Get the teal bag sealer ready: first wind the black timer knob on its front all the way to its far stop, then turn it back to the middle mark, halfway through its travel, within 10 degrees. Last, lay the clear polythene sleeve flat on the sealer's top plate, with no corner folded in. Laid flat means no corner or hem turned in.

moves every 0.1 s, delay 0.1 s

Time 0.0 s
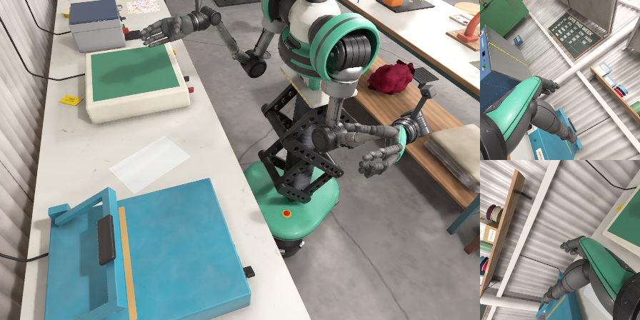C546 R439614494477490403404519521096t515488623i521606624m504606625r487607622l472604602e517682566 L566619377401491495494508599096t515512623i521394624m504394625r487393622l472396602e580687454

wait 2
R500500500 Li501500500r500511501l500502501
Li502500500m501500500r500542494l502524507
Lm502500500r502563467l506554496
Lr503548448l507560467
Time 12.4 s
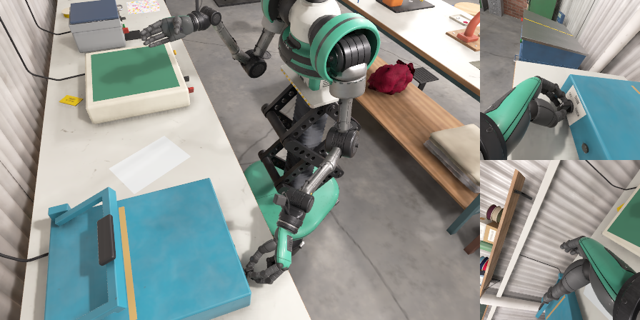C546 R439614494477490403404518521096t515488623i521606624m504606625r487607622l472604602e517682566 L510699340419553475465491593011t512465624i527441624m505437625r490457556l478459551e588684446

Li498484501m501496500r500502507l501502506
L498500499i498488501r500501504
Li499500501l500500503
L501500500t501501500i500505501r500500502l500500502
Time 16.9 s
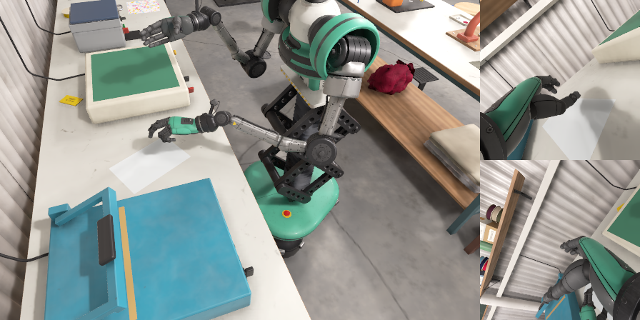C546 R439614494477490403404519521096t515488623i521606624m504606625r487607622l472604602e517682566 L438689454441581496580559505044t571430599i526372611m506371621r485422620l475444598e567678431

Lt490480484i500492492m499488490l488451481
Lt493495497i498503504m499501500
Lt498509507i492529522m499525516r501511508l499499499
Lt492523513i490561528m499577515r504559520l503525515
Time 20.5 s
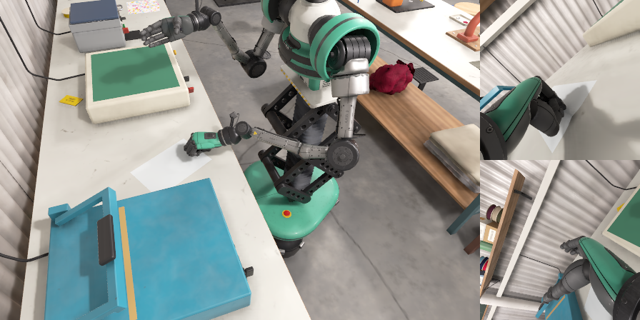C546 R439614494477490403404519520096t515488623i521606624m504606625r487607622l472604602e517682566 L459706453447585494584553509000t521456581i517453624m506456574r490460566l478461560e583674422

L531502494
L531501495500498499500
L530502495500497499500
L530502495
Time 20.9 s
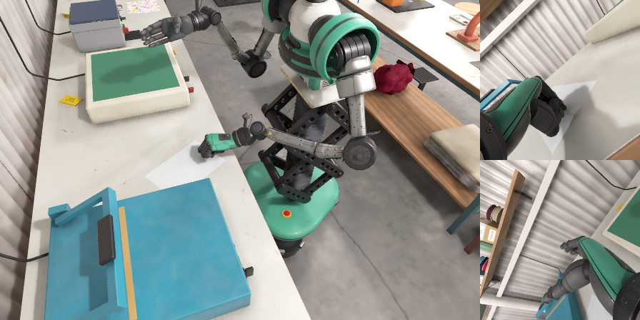C546 R439614494477490403404518520096t515488623i521606624m504606625r487607622l472604602e517682566 L472706451447585493584553511000t521456580i518454624m506456574r490460566l478461560e595671421

L530502494500497500500
L530502494e526486497
L531502494500497499500i500499500e525484497
L531502495500497499500e525483498
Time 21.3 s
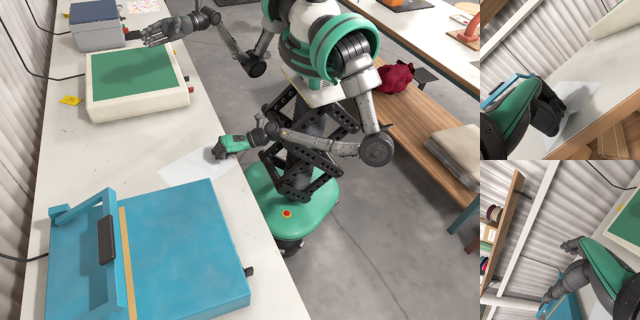C546 R439614495477490403404518520096t515488623i521606624m504606625r487607622l472604602e517682566 L485706448447584491583554515000t521456580i518454624m506456574r490460566l478461560e609665419

L530502495500497499500
L528501495500498500500i499499501
L522501496500498500500
L514500498i499498500
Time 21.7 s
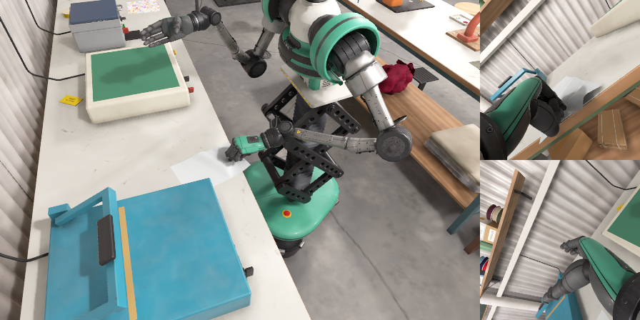C546 R439614494477490403404518520096t515488623i521606624m504606625r487607622l472604602e517682566 L495706446448585489583553517000t521456581i517454624m506456574r490460566l478461560e616659419

L507496499i500501499
L502491499
L500484500i500502500
L503482502499499502500
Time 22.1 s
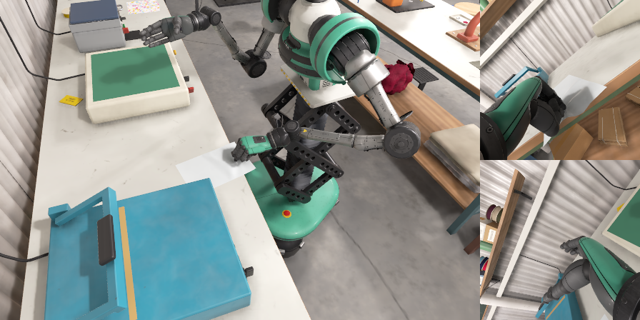C546 R439614494477490403404519521096t515488623i521606624m504606625r487607622l472604602e517682566 L499704445448585489583553518000t521456581i517453624m506456574r490460566l478461560e619655418

L510487508498497507500e516501516
L518494513497495512500i500499500e526505532
L521497516496494515500e526504534
L520497516496494514500
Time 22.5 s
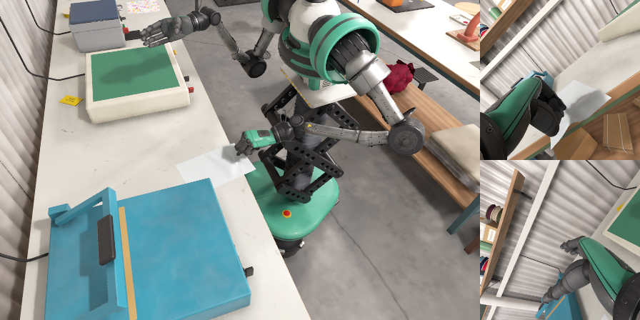C546 R439614494477490403404519520096t515488623i521606624m504606625r487607622l472604602e517682566 L504699448440578483575563521000t521456580i518454624m506456574r490460566l478461560e628656427

L516498513496496512500
L511498509498497509500
hold
hold
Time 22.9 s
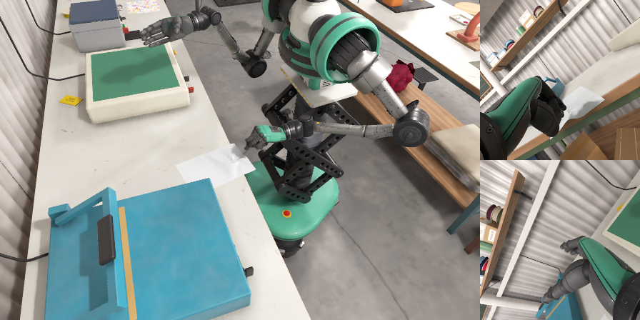C546 R439614494477490403404519521096t515488623i521606624m504606625r487607622l472604602e517682567 L509697452430568476564574521000t521456580i518455624m506456574r490460566l478461560e631656432

L500500500
hold
Li499497501
Lt500499510i498485504
Lt498512533i497465505
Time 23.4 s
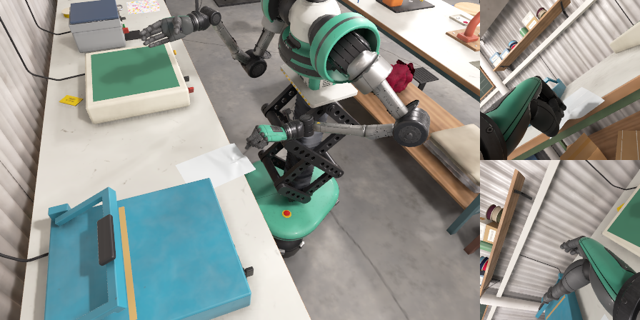C546 R439614494477490403404519521096t515488623i521606624m504606625r487607622l472604602e517682566 L509697452430567476563574522000t521456581i517453624m506456574r490460566l478461560e631656433

Lt495539542i497456502
Lt495555528i500456496l501500500
Lt497540509
Lt499520498
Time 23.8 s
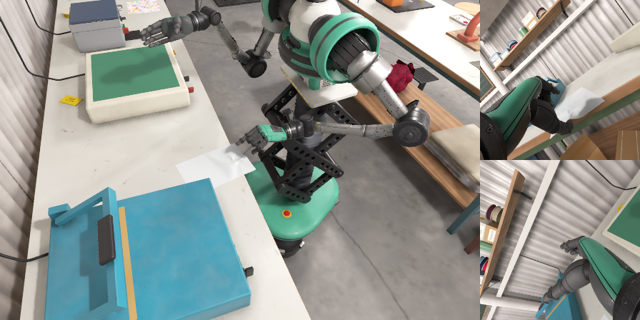C546 R439614494477490403404519521096t515488623i521606624m504606625r487607622l472604602e517682566 L509697452430567476563574522064t516505625i515398625m506456574r490460566l478461560e631656432

hold
Lt500503499
hold
Lt500501500
hold
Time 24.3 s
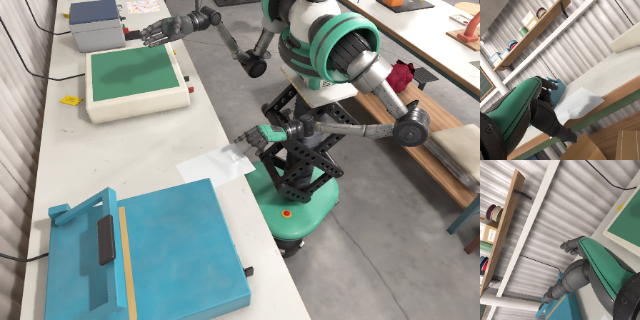C546 R439614494477490403404519521096t515488623i521606624m504606625r487607622l472604602e517682566 L509697452430567476563574522072t515512623i515394624m506456574r490460566l479461560e631656432

hold
L501504501499500502500t500491501i500504501
L502508501498501505500t500488502i500509502
L503512502497501507500t500488501i500513502
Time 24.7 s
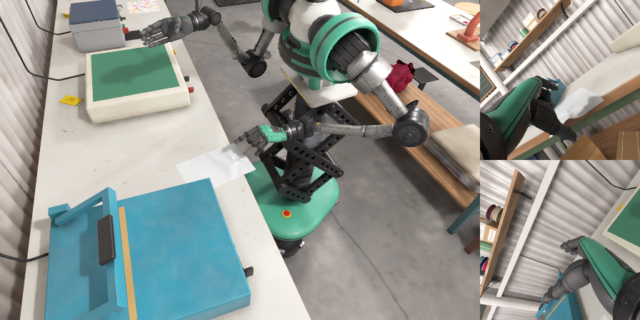C546 R439614494477490403404519521096t515488623i521606624m504606625r487607622l472604602e517682566 L509698453429566476562576521065t515507624i516397625m506456574r490460566l479461560e631656433

L504514502497502508500t500488500i500514500
L503516502497502509500t500490500i500511500
L502516502497502510500t500489500i500510500
L499516501498501509500t500488500i500512500
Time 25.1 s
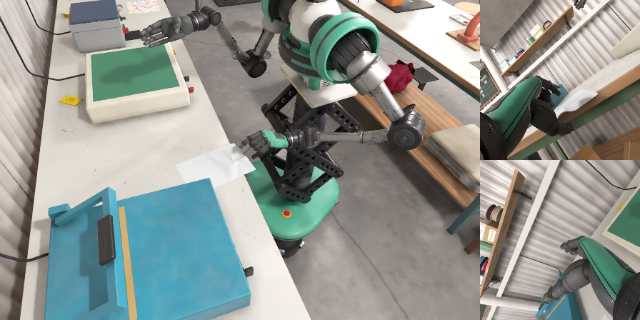C546 R439614494477490403404519521096t515488623i521606624m504606625r487607622l472604602e517682566 L510704453419554475551584516040t515491625i516415626m506456574r490460566l479461560e627660431

L495515500498501508500t500496500i500504500
L491512498498501506500t501483497i501516497m500500497r500500498l500500498
L488508497498501504500t500499500i500503500m500501500r501500500l501500500
L487506496499500503500t499500500i500502500m500500501
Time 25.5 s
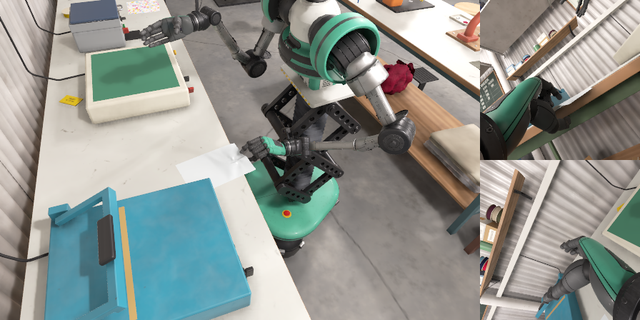C546 R439614494477490403404519521096t515488623i521606624m504606625r487607622l472604602e517682566 L508709453415545474544589513020t516478624i516429624m506456573r490460565l478461559e623664432

L487505496500500502500i499495501r500500501l500500501
L490504497500500501500t500501500i499498500
L492502497500500501500
hold
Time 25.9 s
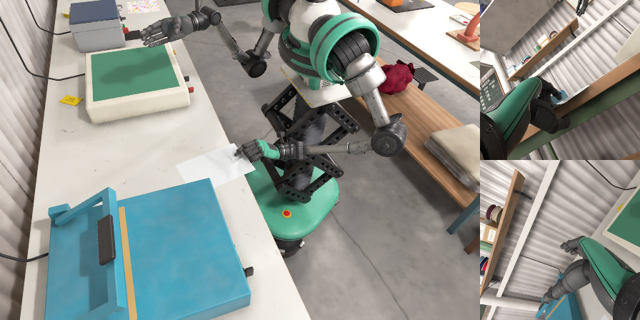C546 R439614494477490403404519521096t515488623i521606624m504606625r487607622l472604602e517682566 L503711452414543474541590513026t515481624i515425625m506456574r490460566l478461560e619668433

L498500500
hold
L500500500
hold
Lt500495500i500504500
L501499500i500505500
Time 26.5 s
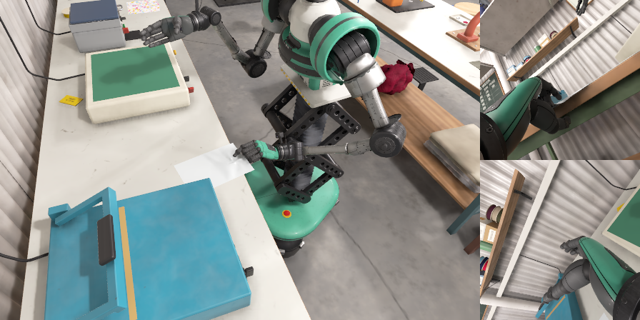C546 R439614494477490403404519521096t515488623i521606624m504606625r487607622l472604602e517682566 L502711451413542474540591513026t515481624i515425625m506456574r490460566l478461560e618668433

L501498500t500495500i500505500e503500502
L500497500t500496500i500505500
L500496501t500496500i500505500
L500496500t500496500i500505500
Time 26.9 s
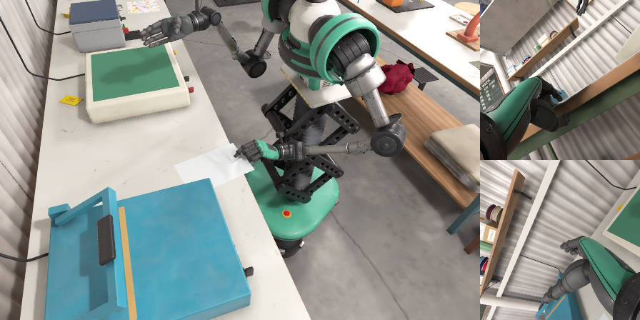C546 R439614494477490403404519521096t515488623i521606624m504606625r487607622l472604602e517682566 L502710451413543474541590513017t515475624i515431625m506456574r490460566l478461560e619668434

L501497500t500496500i500505500
Lt500496500i500505500
L500497500t499496500i500505500
L500497500t500496500i501505500
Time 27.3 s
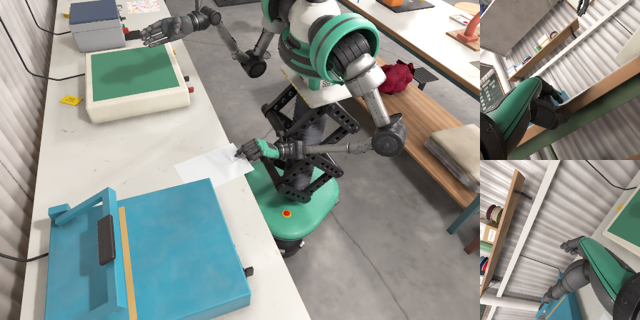C546 R439614494477490403404518521096t515488623i521606624m504606625r487607622l472604602e517682566 L502709451413543474541591513008t515470624i515438625m506456574r490460566l478461560e619668434

L500497500t500496500i501505500
L501497500t500496500i501505500
L501497500t500496500i500505500
L500497500t500496500i500505500
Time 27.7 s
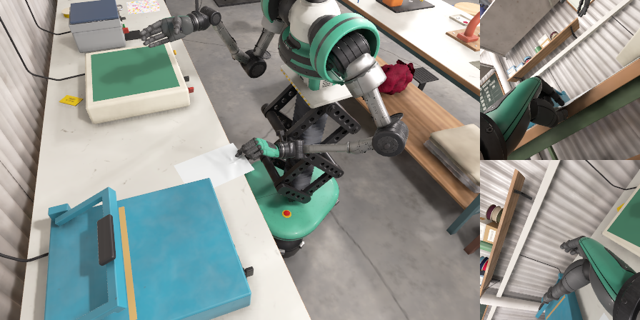C546 R439614494477490403404519521096t515488623i521606624m504606625r487607622l472604602e517682566 L502708451413542474541591513001t515466624i516443626m506456574r490460566l478461560e620667433

L500498500t500495500i501505500
Lt500495500i501504499
Lt500495500i501506498
Lt500493500
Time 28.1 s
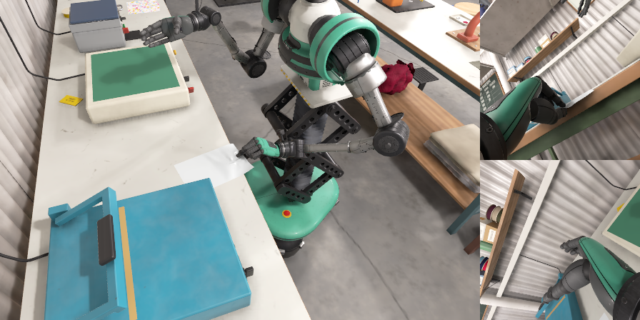C546 R439614494477490403404519521096t515488623i521606624m504606625r487607622l472604602e517682566 L503707451413543474541591513000t515462625i517448626m506456574r490460566l478461560e620667433

Lt500494499m500500499
Lt500493498i500504499r500500499l501500499
Li501505499m500500499
Lm500500499
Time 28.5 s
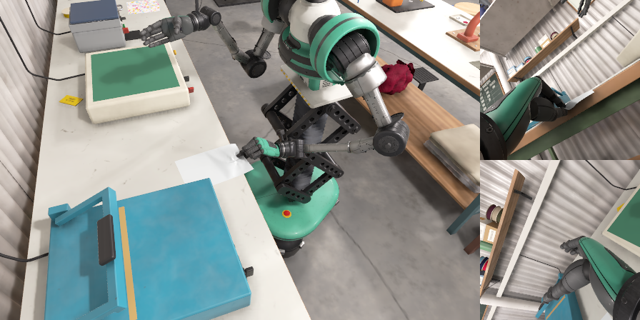C546 R439614494477490403404519521096t515488623i521606624m504606625r487607622l472604602e517682566 L503707451413542474541591513000t514462626i517450625m506456574r490460566l479461559e620667433

Lr500500499
Ll500500499
Lm500500499
hold
L500498500
L500494500500500498500
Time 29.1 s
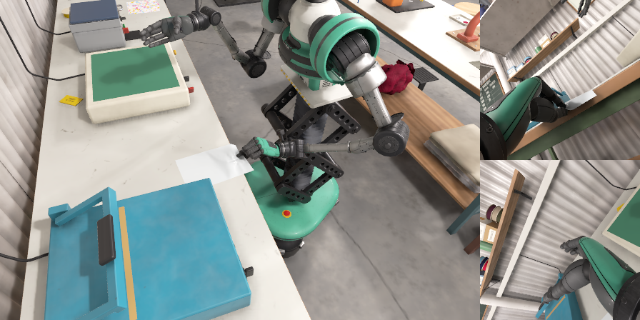C546 R439614494477490403404519521096t515488623i521606624m504606625r487607622l472604602e517682566 L502707451413542474541591513000t515463626i517450625m506456572r490460565l479461558e620667433

L499490500501500496500
L499486500502500494500
L496482499502500493500
L491477497502500492500
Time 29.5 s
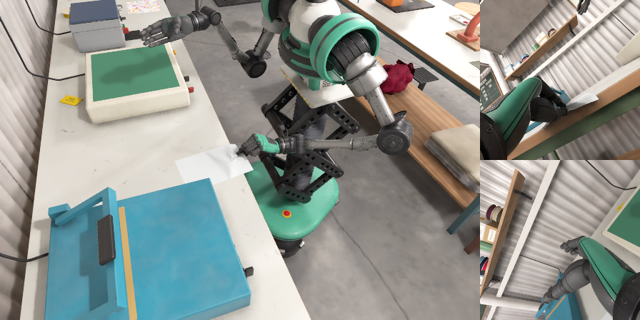C546 R439614494477490403404518521096t515488623i521606624m504606625r487607622l472604602e517682566 L502702451417550475547587515000t515463626i517450625m506456572r490460564l479461558e623664432

L485474495502500491500
L481471494503499491500
L476469493503499490500
L471466491503500490500e487514505
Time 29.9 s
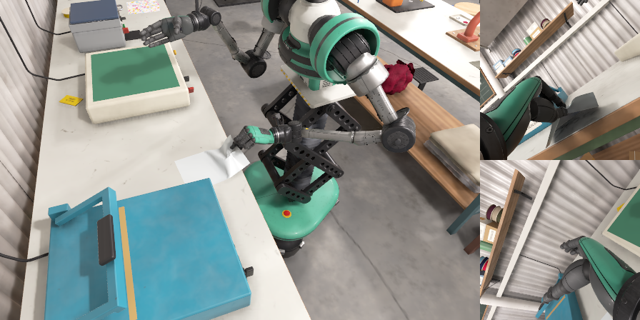C546 R439614494477490403404519521096t515488623i521606624m504606625r487607622l472604602e517682566 L496693449423560476557580518000t515463626i517450625m506456572r490460564l479461558e625664434

L466463489503500490500e469514484
L463463488504500489500e453511466
L462463488504500487500e442507460
L462462488504500485500e433504462
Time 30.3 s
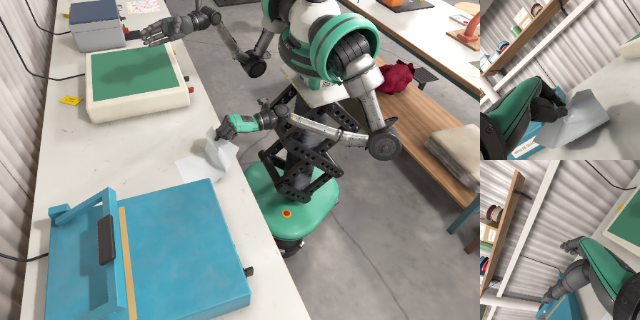C546 R439614494477490403404519521096t515488623i521606624m504606625r487607622l472604602e517682566 L483679445433572480568570521000t515463626i517450625m506456572r490460564l479461558e614669430

L462460488505499483500e425501470
L462458488506500482500
L462456489506500482500
L462455489506500483500
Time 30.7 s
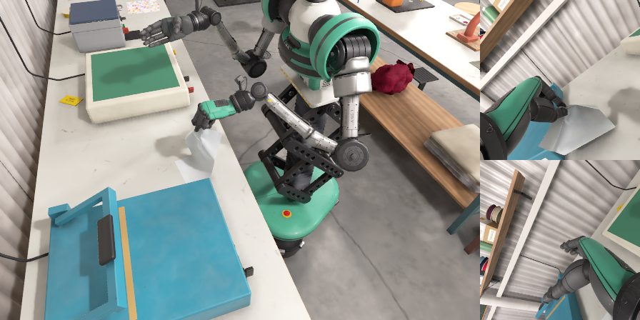C546 R439614494477490403404519521096t515488623i521606624m504606625r487607622l472604602e517682566 L466661440455588486584547526000t515463626i517450625m506456572r490460564l479461558e576669416

L463454489505500485500
L465453488504500487500
L468453486503500490500
L473452483502500494500
